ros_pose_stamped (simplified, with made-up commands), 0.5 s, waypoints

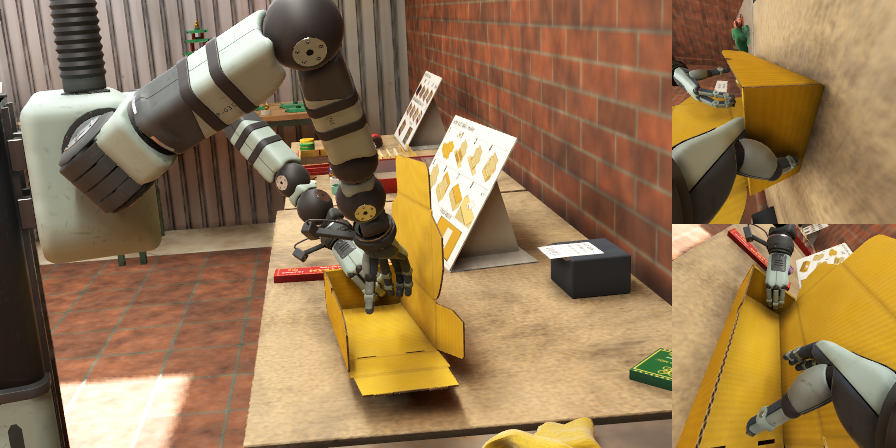R 448 -123 101, -5 -4 -100, 67 74 -6, 81, tips 12 -10 103, 17 88 105, 3 90 105, -11 90 102. L 515 112 26, 57 -10 -82, 17 99 0, 5, tips 12 -36 103, 18 -53 104, 3 -53 104, -10 -52 102. Base. Camera 57 -1273 537, 26 93 -25, 95 -29 -7
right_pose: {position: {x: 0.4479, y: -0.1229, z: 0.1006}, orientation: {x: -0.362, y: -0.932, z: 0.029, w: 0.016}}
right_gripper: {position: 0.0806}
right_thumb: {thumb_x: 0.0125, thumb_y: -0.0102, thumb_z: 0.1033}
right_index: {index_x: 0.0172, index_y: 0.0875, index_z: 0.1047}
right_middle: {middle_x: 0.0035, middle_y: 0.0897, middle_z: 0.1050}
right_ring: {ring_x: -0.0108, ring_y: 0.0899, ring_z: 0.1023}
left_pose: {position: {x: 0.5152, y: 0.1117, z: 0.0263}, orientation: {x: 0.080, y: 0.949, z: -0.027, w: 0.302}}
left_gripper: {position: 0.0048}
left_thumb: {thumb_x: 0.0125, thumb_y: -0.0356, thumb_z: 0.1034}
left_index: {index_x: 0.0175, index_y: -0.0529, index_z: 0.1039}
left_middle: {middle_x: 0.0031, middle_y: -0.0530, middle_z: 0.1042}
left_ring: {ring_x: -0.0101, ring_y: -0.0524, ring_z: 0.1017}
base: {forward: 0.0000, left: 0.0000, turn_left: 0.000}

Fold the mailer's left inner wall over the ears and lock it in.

right_pose: {position: {x: 0.4476, y: -0.1223, z: 0.0998}, orientation: {x: -0.361, y: -0.932, z: 0.029, w: 0.016}}
right_thumb: {thumb_x: 0.0125, thumb_y: -0.0104, thumb_z: 0.1035}
right_index: {index_x: 0.0172, index_y: 0.0894, index_z: 0.1046}
right_middle: {middle_x: 0.0037, middle_y: 0.0893, middle_z: 0.1048}
right_ring: {ring_x: -0.0107, ring_y: 0.0893, ring_z: 0.1023}
left_pose: {position: {x: 0.5083, y: 0.1777, z: 0.0227}, orientation: {x: 0.067, y: 0.950, z: -0.023, w: 0.305}}
left_gripper: {position: 0.0000}
left_thumb: {thumb_x: 0.0141, thumb_y: -0.0523, thumb_z: 0.0955}
left_index: {index_x: 0.0175, index_y: -0.0441, index_z: 0.1009}
left_middle: {middle_x: 0.0031, middle_y: -0.0489, middle_z: 0.1021}
left_ring: {ring_x: -0.0107, ring_y: -0.0500, ring_z: 0.1012}
base: {forward: -0.0001, left: 0.0001, turn_left: 0.000}
